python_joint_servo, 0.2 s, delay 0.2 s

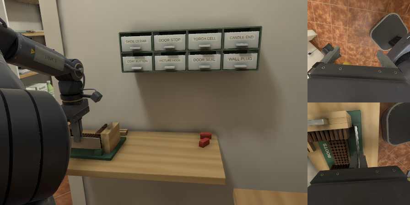R joints -43 82 -70 71 56 66 83, 579 -89 69, 0 0 -100, -98 20 0, 4. L joints -15 -2 -10 122 -25 59 146, 339 250 252, 9 1 -100, -77 -63 -7, 110. Torso joints 526. Camera -137 -355 395, 96 2 -29, 1 -100 -4
right.servo_j([-0.753, 1.436, -1.219, 1.243, 0.976, 1.156, 1.457])
right.gripper.move(0.004)
left.servo_j([-0.257, -0.035, -0.178, 2.128, -0.442, 1.031, 2.545])
left.gripper.move(0.110)
torso.move(0.526)

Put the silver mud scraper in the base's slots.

right.servo_j([-0.760, 1.457, -1.231, 1.227, 0.959, 1.168, 1.483])
right.gripper.move(0.001)
